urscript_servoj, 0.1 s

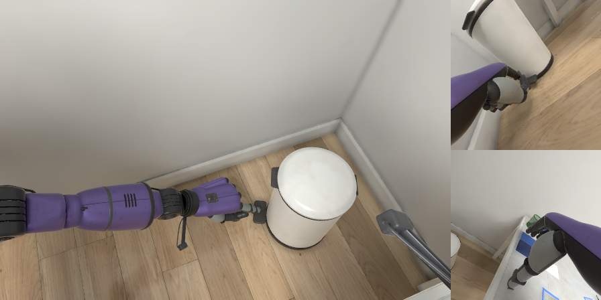R joints 75 6 -45 91 13 -96 45, 959 -34 848, 21 0 -98, 98 0 21, 168, tips 26 -19 216, 37 182 218, 7 183 219, -22 184 213, -49 181 180. L joints 22 15 -13 49 8 -5 6, 788 468 51, 26 7 -96, -97 6 -25, 0, tips 57 -136 165, 49 -185 217, 9 -70 112, -17 -66 103, -38 -66 95. Torso joints 225. Camera 582 31 1348, 19 47 -86, 94 -35 1
servoj([1.3062, 0.1027, -0.7783, 1.5862, 0.2342, -1.6780, 0.7835]) # right
rq_move(0) # right
set_thumb([0.026, -0.019, 0.216]) # right
set_index([0.037, 0.182, 0.218]) # right
set_middle([0.007, 0.183, 0.219]) # right
set_ring([-0.022, 0.184, 0.213]) # right
set_little([-0.049, 0.181, 0.180]) # right
servoj([0.3844, 0.2578, -0.2348, 0.8596, 0.1452, -0.0899, 0.1093]) # left
rq_move(255) # left
set_thumb([0.057, -0.136, 0.165]) # left
set_index([0.049, -0.185, 0.217]) # left
set_middle([0.009, -0.070, 0.112]) # left
set_ring([-0.017, -0.066, 0.103]) # left
set_little([-0.038, -0.066, 0.095]) # left
set_torso([0.225])

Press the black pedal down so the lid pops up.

servoj([1.3078, 0.1012, -0.7785, 1.5824, 0.2356, -1.6791, 0.7819]) # right
servoj([0.4191, 0.2563, -0.2639, 0.7954, 0.1566, -0.0937, 0.1132]) # left
set_index([0.050, -0.193, 0.213]) # left
set_middle([0.009, -0.071, 0.111]) # left
